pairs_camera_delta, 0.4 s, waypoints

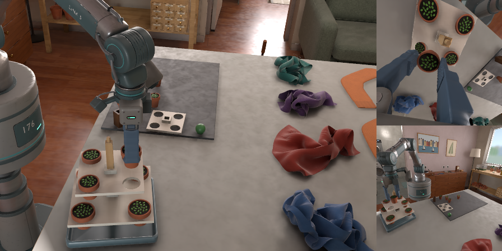R -134 42 983, -7 77 63, -14 -64 76, 46. Base. Camera 1679, 5 -82 -57

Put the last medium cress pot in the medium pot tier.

position x=+3 y=+31 z=-17 rotation rx=-0.6 ry=+1.0 rz=+0.5 grip=-11
